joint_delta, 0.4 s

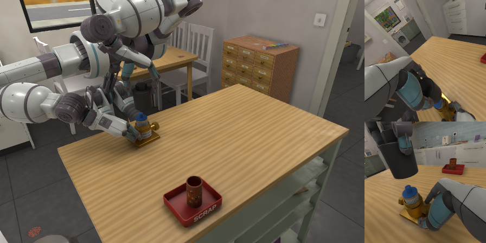R joints -6 87 36 127 104 -38 31, 582 -288 894, -11 63 -77, 99 16 0, 31, tips 21 23 153, 22 93 155, 9 54 92. L joints 158 -8 -98 84 107 -115 153, 605 -236 1077, 0 -1 -100, -38 -92 1, 59, tips 21 -17 153, 31 -97 155, 6 -95 155. Torso joints 291. Camera 1337 -715 1463, -63 58 -52, 69 72 -3

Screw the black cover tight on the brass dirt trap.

R500498501502497499502501t500500500i500500500m500500500 L474485486518534507596486t504459490i499529494m501516496
